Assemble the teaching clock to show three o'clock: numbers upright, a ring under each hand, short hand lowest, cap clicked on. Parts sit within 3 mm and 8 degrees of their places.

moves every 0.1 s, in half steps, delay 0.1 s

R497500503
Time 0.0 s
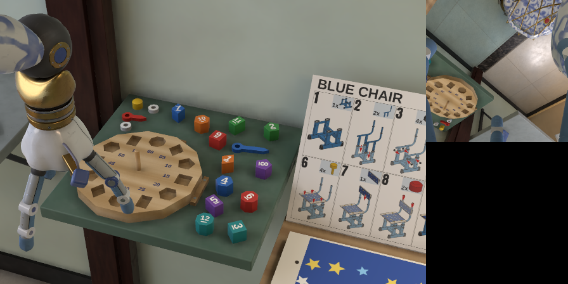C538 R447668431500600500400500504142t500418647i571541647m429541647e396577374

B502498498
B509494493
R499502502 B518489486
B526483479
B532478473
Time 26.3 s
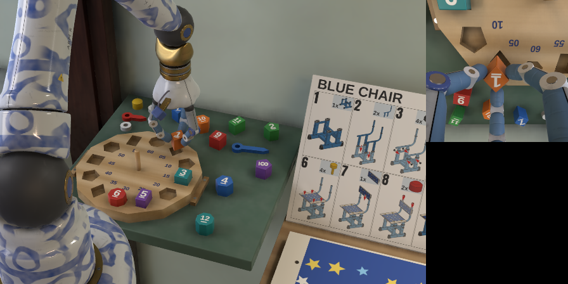C538 R480720538500600501435499576026t500478646i518510646m481511647e442601493

hold
hold
hold
R500502502501500498500
R500504502500500494500
R500510500
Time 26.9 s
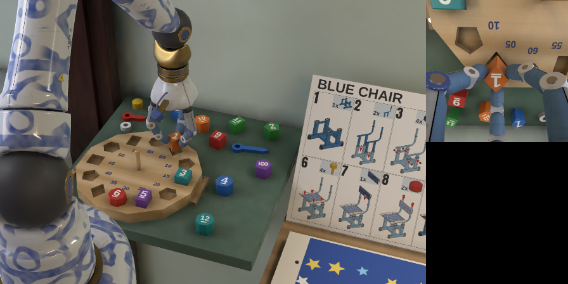C538 R479721538500600501434499575026t500478646i518510646m481511647e441601493

R502514500
R502514500
R500512500t500503499i496498499m504498498
R500510498t500501500i499499500m501499500
R500506500t500499500i501500500m499500500
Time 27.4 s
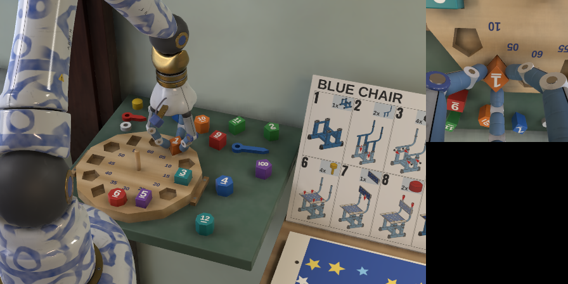C538 R480724538502600501434501575026t500478646i518510647m481511647e441603495

R500504500t500498500i501501500m499501500
Rt500498500i502501500m498501500
R500502500t500497500i502501500m498501500
Rt500496500i505503500m496502500
hold
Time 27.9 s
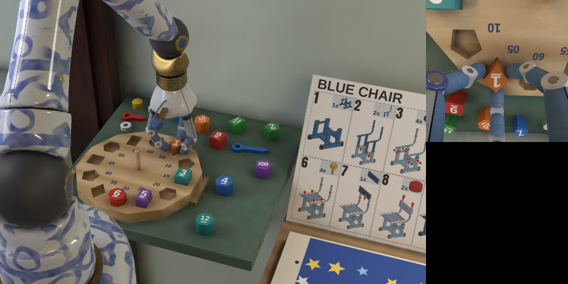C538 R479726538502600501434501575031t500476647i520511647m479512647e441603495

Ri505503500
R500496500i504503500
R500486500
R504474501t500499500m499501500
R518462508
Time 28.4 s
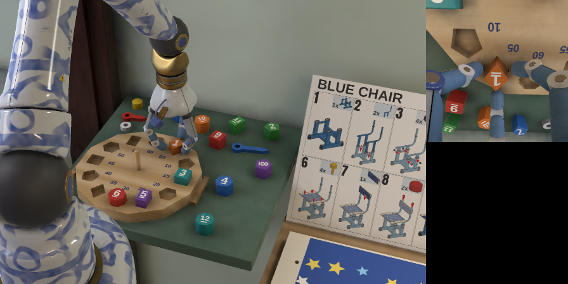C538 R480724538502600501434501575040t500472647i525514647m476514647e441603495

R537458518
R561472528499504502500t500499500
R579492536
R575512535500504502500
R556526525500504502500
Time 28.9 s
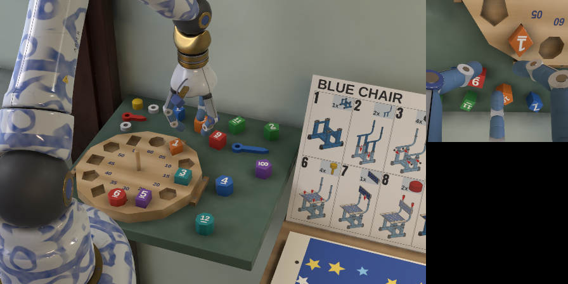C538 R492717544501600500435501576042t500471647i526515647m475514647e447605496

R531528515
R512524507
R502512500
hold
R500500500
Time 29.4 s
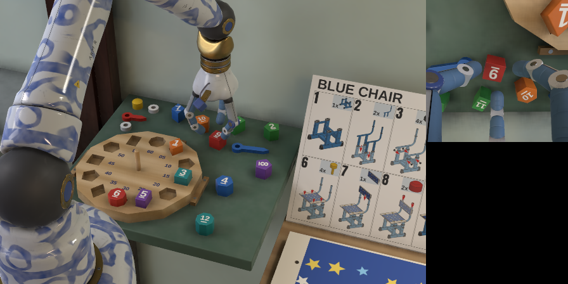C538 R500723548500600500437500577042t500471647i526515647m475515647e453612500

hold
R500500500
R502506500
R504516499500498500500e500512508
R502522500
R500522500t500503500i498498500m503498500
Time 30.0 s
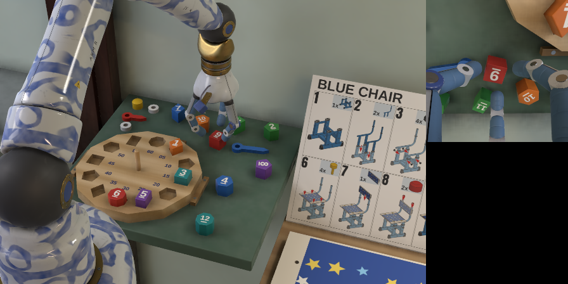C538 R500724548500600500436500577042t500471647i526515647m475515647e454614501

R500516500t500505500i496497500m505497500
R500512500t500505500
Rt500505500i496498500m505497500
Rt500505500i495498500m505497500
Rt500505500i495498500m505497500
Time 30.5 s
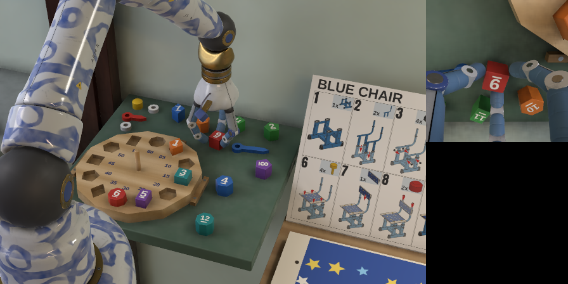C538 R500729548500600500436500577032t500476647i522512647m480512647e454616502

Rt500502499i497498499m503498498
Rt500504498i494496497m507496496
hold
R500498500m506497497
R500486500
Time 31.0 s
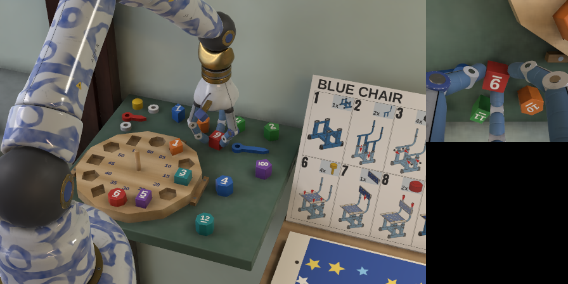C538 R500728548500600500436500577029t500477647i521511647m482511647e454616502

R500472500
R495450497
R486436495500498500500
R464448488499494502500
R438468482499492502500
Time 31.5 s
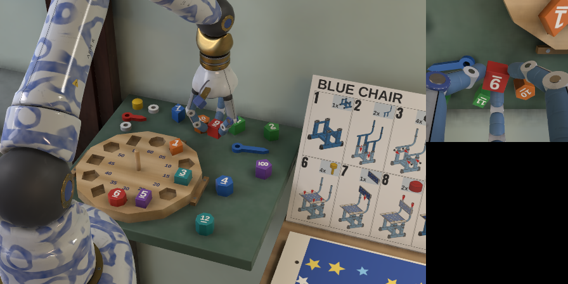C538 R499719547500600500436500577029t500477647i521511647m482511646e452610499

R414484476500490500500
R398494472500488500500e441458471
R393500469500488500500e441464471
R391502467500488500500e446466466
R391500467500486502500e450468465
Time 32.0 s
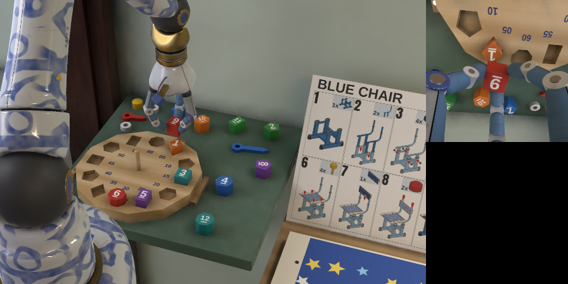C538 R476714541500600501429499570029t500478647i521511647m482511646e439598491

R391498467499486502500
R391500467499488502500
R398504470500488500500
R416514476500490500500t500505498m505497499
R440524484500492502500
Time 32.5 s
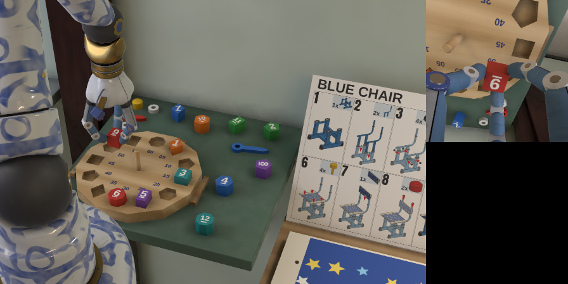C538 R446715532500600502420499561029t500478647i521511647m482511646e426591481

R467526490
R486522495
R498512499t500503499i496498498m504498498
hold
hold
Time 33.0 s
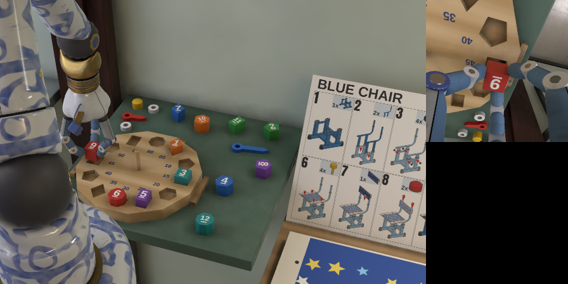C538 R438720530499600502418498558029t500478647i521512647m481511647e423592482

R500500500
hold
R500502502499500496500
R500506502499502494500
R500510500
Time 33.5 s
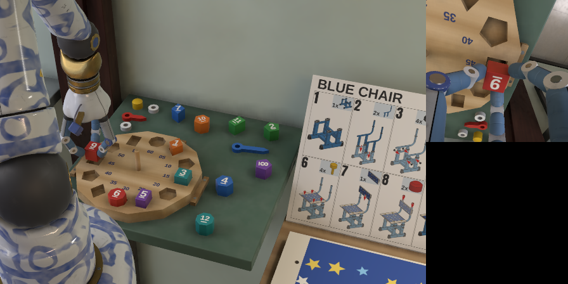C538 R438721530500600502418499558029t500478647i521512646m481511647e423593483

R502512500
R502512500
R500512500t500502499i497498499m503498499
R500510500t500501500i499499500m501499500
R500506500t500499500i501500500m499500500
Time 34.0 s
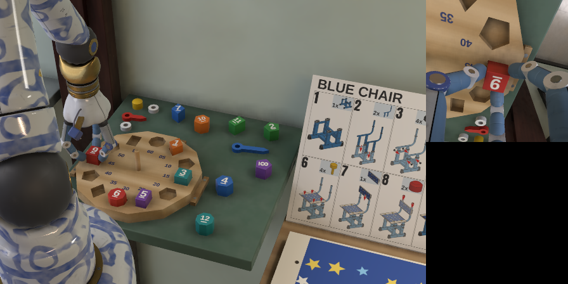C538 R438724530502600501419501558029t500478647i521512646m481511647e422594485

R500504500t500499500i501501500m499501500
Rt500498500i502501500m498501500
R500502500t500497500i502502500m498502500
Rt500494500i505503500m494504500
Ri503502500
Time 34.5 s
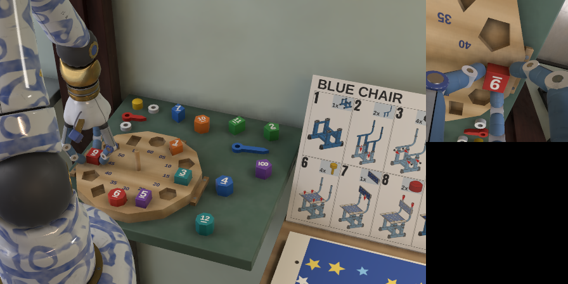C538 R438725530502600501419501558034t500475647i523513647m479512647e422595486

hold
R500496500
R500486500
R502472500t500501500i499500500m502499500
R512462505500498500500t500502500i499499500
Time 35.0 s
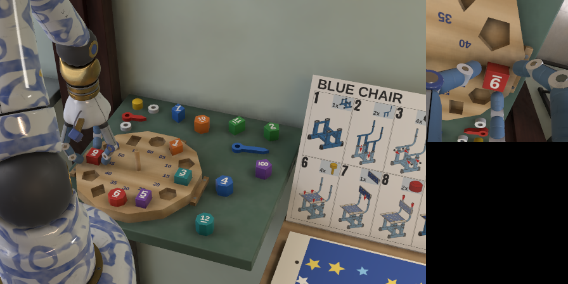C538 R438724530502600501419500558044t500470647i526515647m474515647e422595485

R524460515500496500500
R549474531500492500500i499499500e516502504
R575490545500486500500
R590498554498484500500
R599500558500484500500
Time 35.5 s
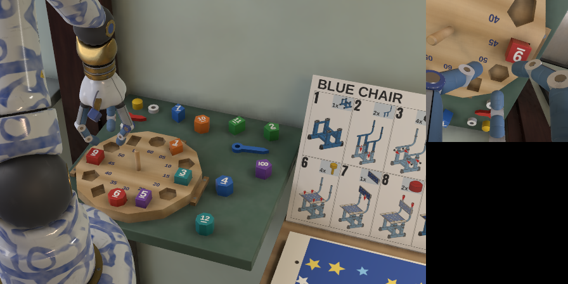C538 R448717536501600501415500553040t500472647i525514647m476514647e426594485

R599500558500482500500
R597500558500482500500
R599500560500482500500
R599500560502484500500
R587500553502486500500
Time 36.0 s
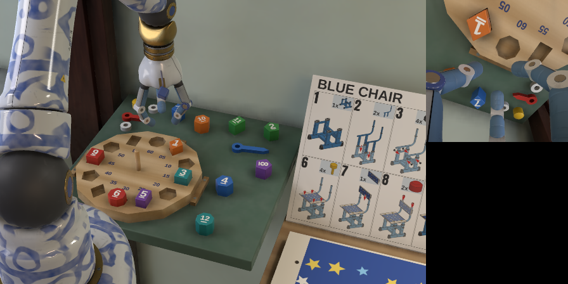C538 R475717552500600500408500538040t500472647i524514647m476514647e442605496

R575502545502486500500e544550528
R548512529
R524524515502496500500
R510526506
R503522503
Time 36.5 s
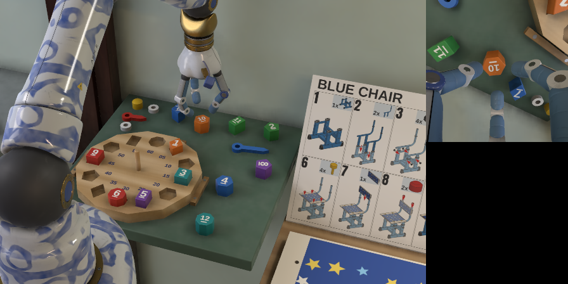C538 R492719562500600500404500529040t500472647i524514647m476514647e453617503

R500512500
hold
hold
hold
R500508502
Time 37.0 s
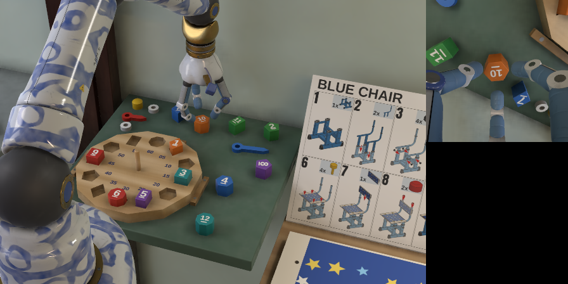C538 R493723562500600500404500529040t500472647i524514647m476514647e454618504

R502518501
R502524501498502500500
R502522500t500503500i497499500m504498500
R500518500t500506500i495498500m505497500
R500512500m506496500
